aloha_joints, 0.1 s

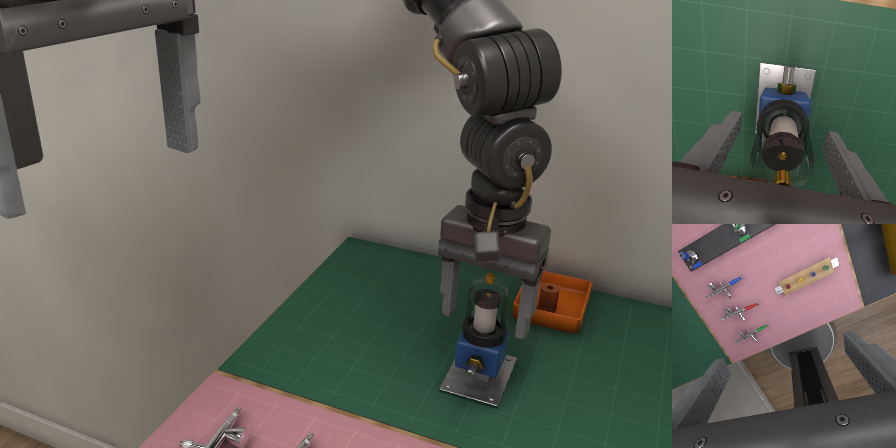R joints 148 -11 -132 96 -28 52 -156, 456 31 404, 0 0 -100, 0 -100 0, 110. L joints 99 53 -126 89 -62 6 -138, 513 466 89, 0 0 -100, -99 -10 0, 80. Torso joints 795. Camera 797 -192 553, -54 71 -45, 79 61 0
[1.730, 0.919, -2.195, 1.557, -1.076, 0.103, -2.404, 0.72, 2.589, -0.185, -2.298, 1.670, -0.485, 0.905, -2.715, 1.00, 0.795]

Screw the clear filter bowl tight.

[1.743, 0.920, -2.193, 1.564, -1.087, 0.106, -2.402, 0.72, 2.589, -0.184, -2.298, 1.671, -0.485, 0.904, -2.714, 1.00, 0.795]
